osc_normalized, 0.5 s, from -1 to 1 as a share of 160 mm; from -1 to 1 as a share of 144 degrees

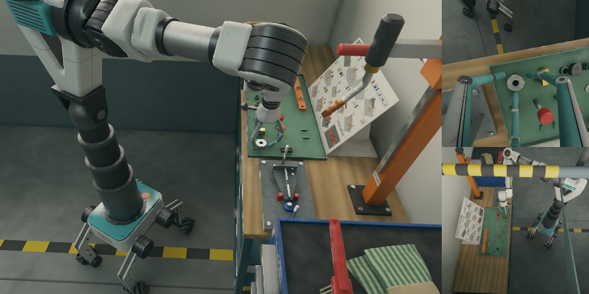R 314 -504 805, 7 7 -99, 97 -23 6, 54, tips 0 -33 199, 29 17 199, -29 17 199. Base. Camera -433 -735 1583, 61 33 -72, 49 -87 2

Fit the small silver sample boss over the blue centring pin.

[0.001, 0.000, -0.003, 0.001, 0.001, 0.000, 0.51, 0.000, 0.047, 0.000, -0.035, -0.019, 0.000, 0.034, -0.017, 0.000, 0.000, 0.000, 0.000]
